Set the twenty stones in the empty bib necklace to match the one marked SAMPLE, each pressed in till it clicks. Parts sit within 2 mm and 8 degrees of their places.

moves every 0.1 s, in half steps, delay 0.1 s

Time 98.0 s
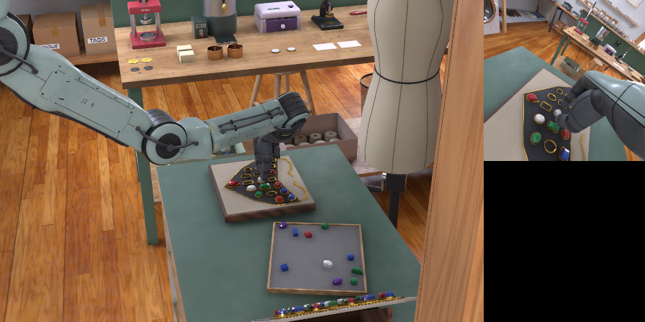C529 R508730646493600496478502598010t520536649i521577650m508552586r487549576e450668576

R502506489494500489500m500500502r500500502
R502516498
R502518502
R500524500m499500501
R499532496i499503500
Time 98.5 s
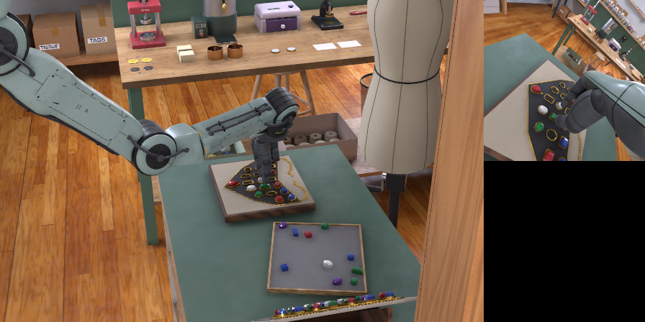C529 R509731643503600491478510597010t520535649i521576650m508552589r487548579e446671575

R501534494i499504501
R501532494i499506502
hold
Ri498508503
Ri498510503
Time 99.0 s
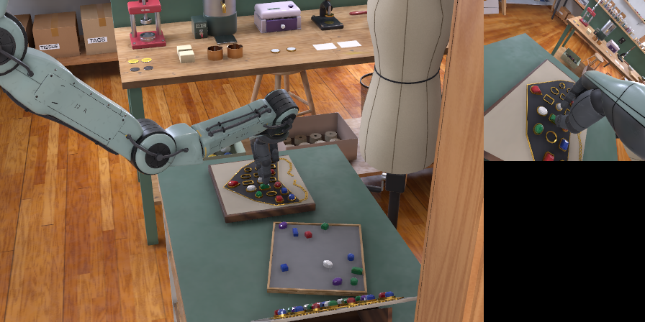C529 R509731644503600492478508597009t520535649i522573648m507552590r487548579e446671575

R500522492t500502500i499504502
R501506494t500507499i500499500m500500499r500500499
R501490496t501515496i502489497m501500496r500500497
R502476498t500499500i499500500m501500500r500500501
R505470485500512500500t500495501i499504501m500500501r500500501
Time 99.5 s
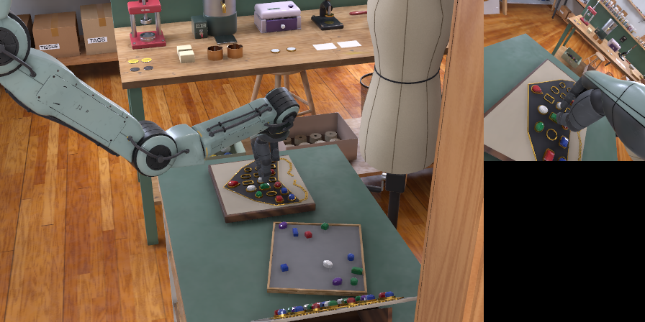C529 R509730642503600490478510597000t520544647i522569648m508552587r487548578e446672574

R513482463500534502500r500500502
R524494438500556502500
R532500420502572502500
R534502409505580503500
R534500405505582503500
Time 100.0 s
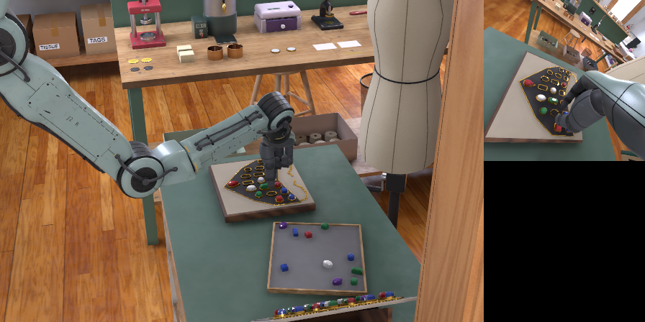C529 R515726628497600492525508597008t520537648i521575650m508553589r487548580e440680565

R534500407502582502500
R534502407502584500500
R534502407504584497500
R532500408504584497500
R532500406502582500500
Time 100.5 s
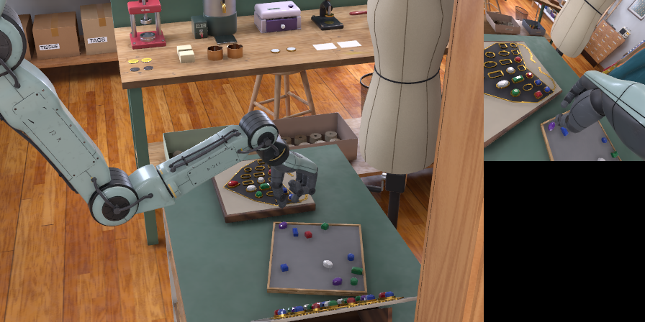C529 R524726602493600502586505550008t520537648i521575650m508553589r487548580e427689554

R532502406502582498500
R532502408501584496500
R530502410501584496500
R532500410499584496500
R532502410499582496500
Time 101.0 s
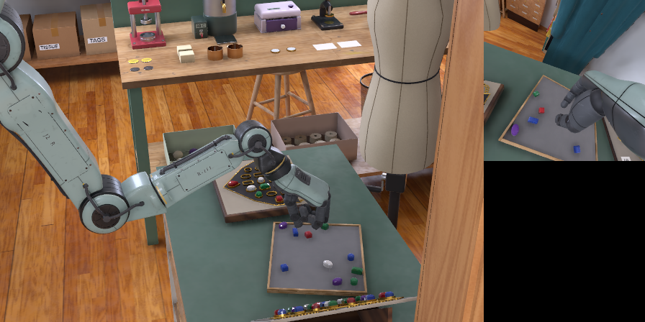C529 R533726577500600509596503473008t520537648i521575650m508553589r487548580e423691550

R530506410499582496500
R530508410497584495500
R530514416497580495500
R527524425497572496500
R522528440498556498500
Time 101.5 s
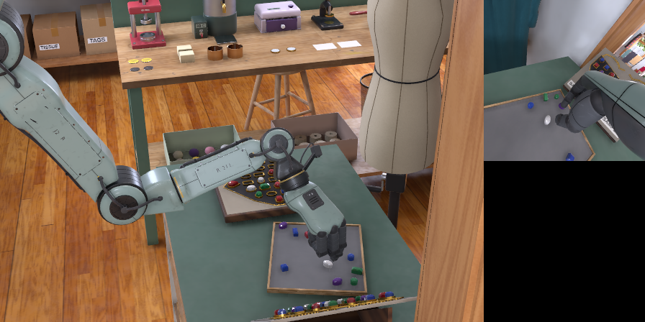C529 R542729553510599506551500414008t520537648i521575650m508553589r487548580e433686551

R516526458496540499500
R507518476496524499500
R502506491
hold
R500500500500500500500
